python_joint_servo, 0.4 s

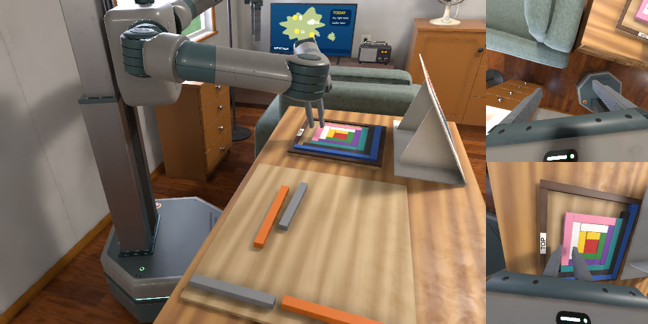R joints 84 24 -91 106 -108 92 21, 603 -77 64, 19 -9 -98, 85 -47 21, 26. L joints 107 68 -78 125 112 -108 62, 433 362 292, 0 0 -100, 0 -100 0, 128. Torso joints 580. Base. Camera 276 -1203 595, 5 86 -51, 100 -7 -3
right.servo_j([1.466, 0.422, -1.590, 1.858, -1.889, 1.602, 0.374])
right.gripper.move(0.026)
left.servo_j([1.863, 1.180, -1.363, 2.186, 1.950, -1.887, 1.079])
left.gripper.move(0.128)
torso.move(0.580)
base.move(0.000, 0.000, 0.000)

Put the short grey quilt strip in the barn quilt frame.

right.servo_j([1.476, 0.693, -1.534, 2.058, -1.751, 1.605, 0.502])
right.gripper.move(0.033)
left.servo_j([1.864, 1.180, -1.362, 2.183, 1.952, -1.889, 1.078])
torso.move(0.579)
